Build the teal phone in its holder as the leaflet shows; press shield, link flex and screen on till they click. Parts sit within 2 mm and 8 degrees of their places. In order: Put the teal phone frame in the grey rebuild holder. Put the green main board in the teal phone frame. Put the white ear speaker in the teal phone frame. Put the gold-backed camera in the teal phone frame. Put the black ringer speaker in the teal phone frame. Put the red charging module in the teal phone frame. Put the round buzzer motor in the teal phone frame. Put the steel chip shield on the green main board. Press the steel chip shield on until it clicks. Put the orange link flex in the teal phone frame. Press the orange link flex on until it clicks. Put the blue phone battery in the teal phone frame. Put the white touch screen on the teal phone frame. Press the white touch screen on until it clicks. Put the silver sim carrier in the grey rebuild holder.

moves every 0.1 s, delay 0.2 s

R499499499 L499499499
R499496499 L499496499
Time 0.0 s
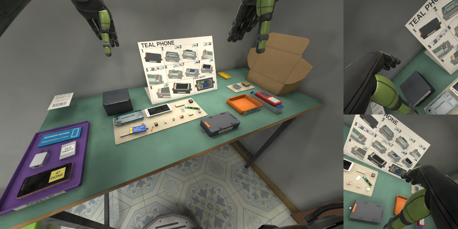C542 R547518337500600501482499598096t515488623i521606624m504606625r487607622l472604602e605500268 L452528360500600499517499401096t515512623i521394624m504394625r487393622l472396602e414519285 E490542

R499490499e500491500 L499490499e500492500
R500482498e501483500 L500482498e499483500
R499476498e500478500 L500476498e500478500
R499473498e498477500 L499473499e503477500
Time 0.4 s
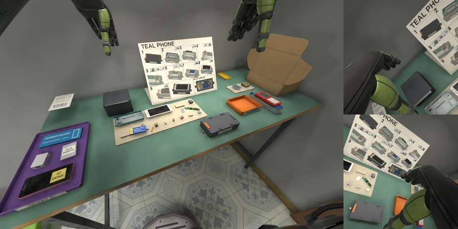C542 R547518337500600501482499598096t515488623i521606624m504606625r487607622l472604602e605500268 L452528360500600499517499401096t515512623i521394624m504394625r487393622l472396602e414518285 E490542

R499474499e498477500 L499474499e502477500
R499478499e500479500 L499478498e500479500
R499479499e500480500 L499480499e499480500
R500479499e500480500 L499479499e500480500
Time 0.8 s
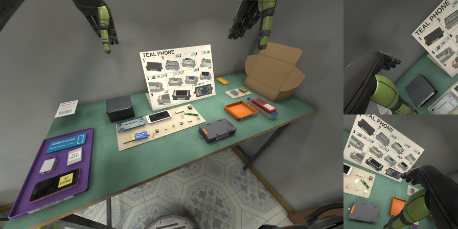C542 R547516337500600501482499598096t515488623i521606624m504606625r487607622l472604602e605499268 L452526360500600499517499401096t515512623i521394624m504394625r487393622l472396602e415518285 E490542

R500480498e501481500 L499480498e499481500
R499484498e503482500 L499485498e497483500
Re502490501 L499493499e497491500
hold
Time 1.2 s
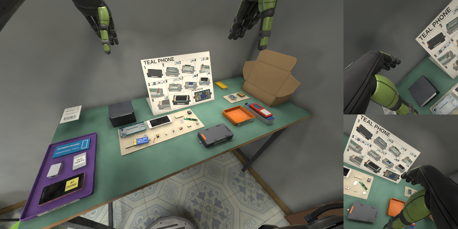C542 R547517337499600501482499598096t515488623i521606624m504606625r487607622l472604602e605500267 L452528360500600499517499401096t515512623i521394624m504394625r487393622l472396602e414518285 E490542

hold
hold
hold
hold
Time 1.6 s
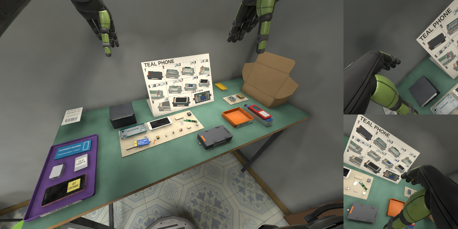C542 R547518337500600501482499598096t515488623i521606624m504606625r487607622l472604602e605500267 L452528360500600499517499401096t515512623i521394624m504394625r487393622l472396602e414519285 E490542

B501494499
B502484497
B503472496
L507498500 B504461494
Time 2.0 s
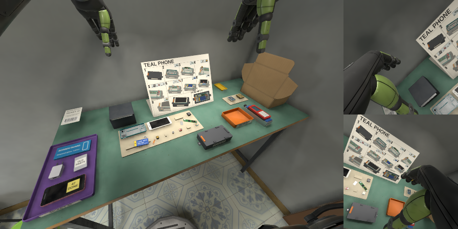C542 R547518337500600501482499598096t515488623i521606624m504606625r487607622l472604602e607500268 L452528360501600499517499401096t515512623i521394624m504394625r487393622l472396602e416519285 E491542

B506452492
B506447491
B506446492
B506447492
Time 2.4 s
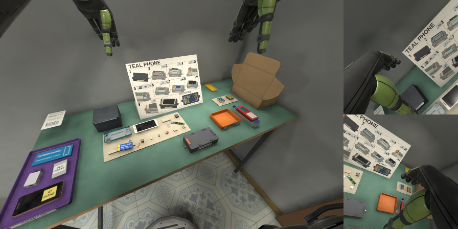C542 R548518337499600501482499598096t515488623i521606624m504606625r487607622l472604602e606500267 L452528360500600499517499401096t515512623i521394624m504394625r487393622l472396602e414518285 E490542

B505452492
B504460493
B504470495
B502481497
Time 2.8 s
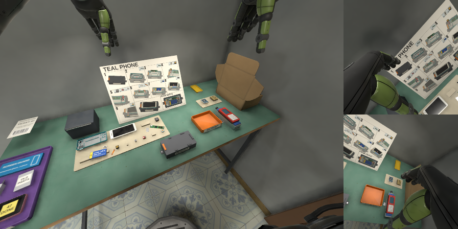C542 R547518337499600501482499598096t515488623i521606624m504606625r487607622l472604602e604500267 L451528359500600499517499401096t515512623i521394624m504394625r487393622l472396602e412518284 E490542

B501492499
hold
hold
hold
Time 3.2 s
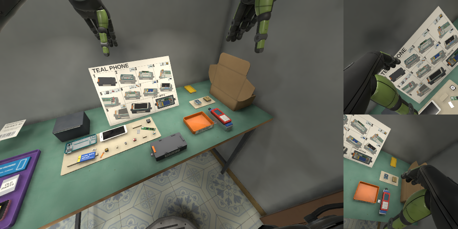C542 R546518337500600501482499598096t515488623i521606624m504606625r487607622l472604602e604499267 L450528359500600499517499401096t515512623i521394624m504394625r487393622l472396602e412519284 E490542

hold
hold
hold
hold
